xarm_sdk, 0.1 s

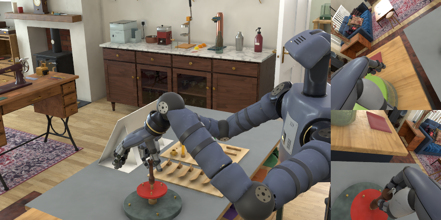R 605 -148 193, -7 19 -98, 92 40 1, 4, tips 15 33 124, 16 58 125, 7 45 63, -10 42 56, -22 41 51. L 610 225 391, 0 0 -100, -94 34 0, 96, tips 15 12 123, 21 -106 124, 4 -106 125, -13 -107 122, -28 -104 102. Base. Camera 511 1236 930, 2 -94 -35, -100 -1 -3
right.set_servo_cartesian([605.4, -147.5, 192.6, 179.5, -11.6, 113.5])
right.set_gripper_position(33)
right.move_thumb(15.4, 32.8, 123.9)
right.move_index(15.8, 58.3, 125.1)
right.move_middle(6.7, 44.9, 63.1)
right.move_ring(-10.3, 42.0, 55.9)
right.move_little(-22.0, 41.5, 50.5)
left.set_servo_cartesian([610.4, 225.4, 391.5, -180.0, -0.1, -110.0])
left.set_gripper_position(850)
left.move_thumb(15.1, 12.0, 123.1)
left.move_index(21.1, -105.7, 124.2)
left.move_middle(4.0, -106.2, 125.3)
left.move_ring(-12.5, -106.9, 121.5)
left.move_little(-28.1, -104.4, 102.2)
base.move(0.0, 0.0, 0.0)

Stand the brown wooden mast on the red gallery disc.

right.set_servo_cartesian([604.8, -147.8, 182.4, 179.0, -11.4, 113.5])
right.set_gripper_position(0)
right.move_thumb(16.8, 46.2, 119.2)
right.move_index(17.6, 46.5, 120.7)
right.move_middle(6.7, 44.9, 63.0)
right.move_ring(-10.6, 42.2, 55.8)
right.move_little(-21.6, 41.5, 50.4)
left.set_servo_cartesian([610.2, 225.2, 391.6, -180.0, -0.1, -110.0])
base.move(0.0, -0.1, 0.0)
